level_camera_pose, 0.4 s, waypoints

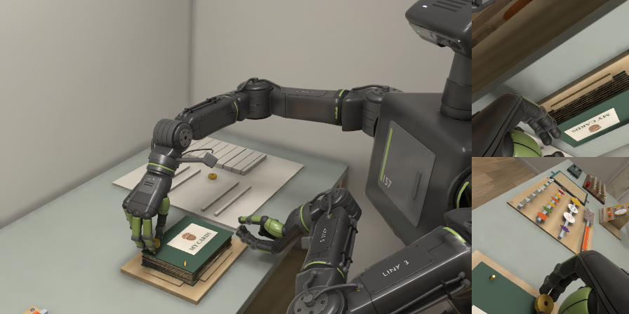R -133 600 848, 4 100 -2, -45 0 -89, 18, tips 15 28 125, 24 61 126, 7 61 126, -10 43 57, -21 42 52. L 56 590 903, -91 0 42, -4 -99 -11, 14, tips 15 -32 124, 24 -61 125, 6 -61 125, -10 -40 66, -22 -40 59. Base. Camera 1528, 3 42 90, 100 -7 0
R467650462504600498455500411018t500500500i500500500m500500500r500500500l500500500 L514647476409500542496401489014t500500500i500500500m500500500r500500500l500500500 B500500500

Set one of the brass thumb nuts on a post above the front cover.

R467652462504600498455500411003t501507499i499496499m500497500 Lm500500499
